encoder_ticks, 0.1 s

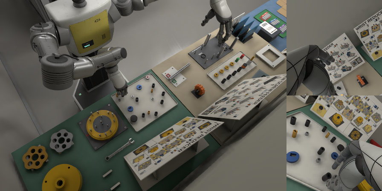R joints 111 34 -99 129 -115 80 -51, 440 -23 62, 0 0 -100, 99 -10 0, 16, tips 15 28 134, 17 73 135, 6 47 80, -11 43 71. L joints 80 83 -34 110 88 -97 45, 592 383 403, 0 0 -100, -100 0 0, 104, tips 9 10 133, 25 -112 135, 7 -113 135, -11 -113 131. Torso joints 646. Base. Camera 915 -279 1025, -35 31 -88, 60 80 4
3316,2440,918,3515,740,2956,1465,16,15,28,134,17,73,135,6,47,80,-11,43,71,2954,2995,1662,3297,3045,940,2566,104,9,10,133,25,-112,135,7,-113,135,-11,-113,131,646,0,0,2048

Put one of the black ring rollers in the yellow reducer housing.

3313,2438,917,3516,735,2958,1469,16,15,28,134,17,73,135,6,47,80,-11,43,71,2954,2995,1663,3298,3045,940,2566,104,9,10,133,25,-112,135,7,-113,135,-11,-113,131,646,0,0,2048
